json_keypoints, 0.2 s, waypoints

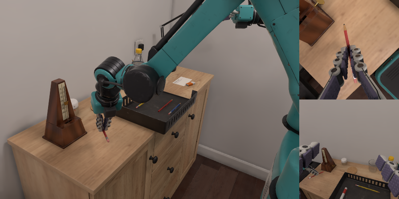R 468 -228 445, 92 39 -7, 36 -89 -29, 116. L 631 156 99, 34 -24 -91, -57 -82 0, 6. Camera 174 667 562, 43 -77 -46, -86 -51 6
{"right": {"points": [357.8, -275.1, 453.3, 443.5, -167.7, 464.8, 492.1, -288.3, 424.8]}, "left": {"points": [590.4, 184.2, 208.6, 624.1, 145.2, 99.5, 638.7, 166.3, 99.5]}}

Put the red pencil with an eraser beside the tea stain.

{"right": {"points": [357.9, -274.9, 453.2, 443.8, -167.5, 464.7, 492.2, -288.2, 424.7]}, "left": {"points": [585.7, 219.1, 176.3, 624.9, 187.9, 66.8, 634.2, 205.6, 66.9]}}
